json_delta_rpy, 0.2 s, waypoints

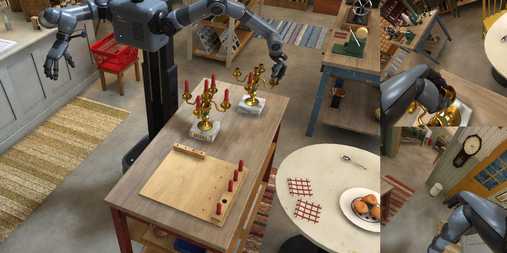R 606 -25 423, 0 0 -100, 100 0 0, 96, tips 17 -13 122, 29 106 123, 6 107 125, -18 107 121. L -110 760 240, 25 -15 -96, 87 -39 29, 20, tips 17 -29 123, 25 -65 125, 6 -67 124, -14 -42 56. Base. Camera 1508 1141 1205, -68 -38 -63, -49 87 0

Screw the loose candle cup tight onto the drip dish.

{"right": {"position": {"x": 0.1, "y": -0.5, "z": -0.1}, "thumb": {"thumb_x": 0.0, "thumb_y": 0.1, "thumb_z": 0.0}}, "left": {"position": {"x": 0.0, "y": -0.4, "z": -0.6}, "rotation": {"roll": 0.0, "pitch": 0.0, "yaw": 7.0}, "grip": 0.20, "thumb": {"thumb_x": 0.0, "thumb_y": 1.0, "thumb_z": 0.0}, "index": {"index_x": 0.0, "index_y": -1.0, "index_z": 0.0}, "middle": {"middle_x": 0.0, "middle_y": -1.0, "middle_z": 0.0}, "ring": {"ring_x": 0.2, "ring_y": 0.4, "ring_z": -0.1}}, "base": {"forward": -0.2, "left": 0.1, "turn_left": 0.0}}
